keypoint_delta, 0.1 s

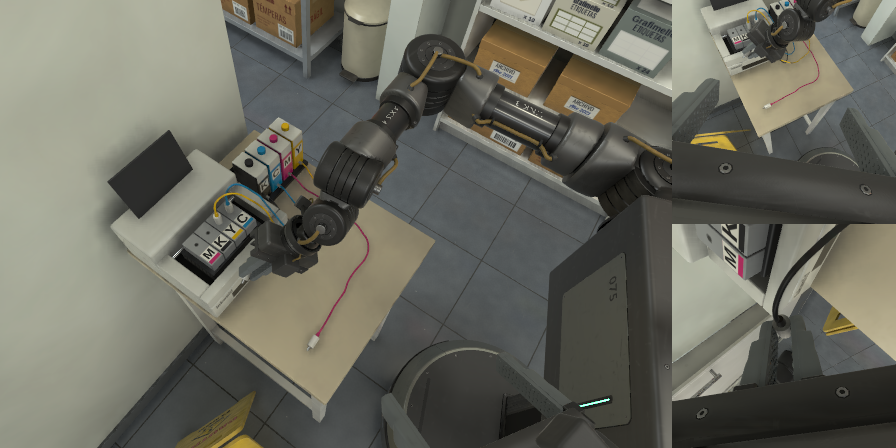R -125 755 312, -68 71 -16, 72 69 1, 13. L 120 413 62, -34 61 72, 93 14 33, 110. Camera 902, 3 88 48, 100 -4 0

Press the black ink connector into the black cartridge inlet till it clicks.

R484470500506509533484489549 L500500500
